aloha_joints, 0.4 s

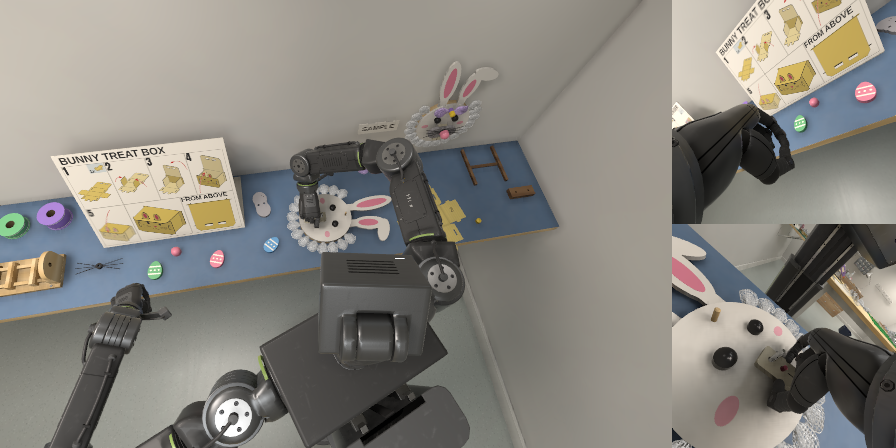R joints 88 27 -122 74 134 -79 -126, 453 -148 16, -3 -1 -100, -93 37 3, 15, tips 14 20 90, 15 58 92, 5 38 53, -8 36 47, -18 35 43. L joints 107 100 -113 137 57 -59 45, 394 349 150, 0 0 -100, -100 0 0, 0, tips 14 -34 89, 17 -43 91, 6 -37 57, -8 -35 51, -18 -34 46. Torso joints 763. Base. Camera 51 79 1019, 32 -25 -91, -50 -86 7
[1.863, 1.746, -1.980, 2.396, 1.000, -1.032, 0.793, 0.00, 0.014, -0.034, 0.089, 0.017, -0.043, 0.091, 0.006, -0.037, 0.057, -0.008, -0.035, 0.051, -0.018, -0.034, 0.046, 1.544, 0.475, -2.128, 1.295, 2.332, -1.378, -2.207, 0.19, 0.014, 0.020, 0.090, 0.015, 0.058, 0.092, 0.005, 0.038, 0.053, -0.008, 0.036, 0.047, -0.018, 0.035, 0.043, 0.763, 0.000, 0.000, 0.000]

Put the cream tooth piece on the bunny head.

[1.863, 1.744, -1.980, 2.394, 1.000, -1.032, 0.794, 0.00, 0.015, -0.036, 0.089, 0.017, -0.042, 0.090, 0.006, -0.037, 0.056, -0.009, -0.035, 0.050, -0.018, -0.034, 0.045, 1.542, 0.476, -2.126, 1.297, 2.330, -1.378, -2.206, 0.22, 0.014, 0.018, 0.091, 0.014, 0.060, 0.092, 0.005, 0.038, 0.053, -0.009, 0.036, 0.047, -0.018, 0.035, 0.043, 0.763, 0.000, 0.000, 0.000]
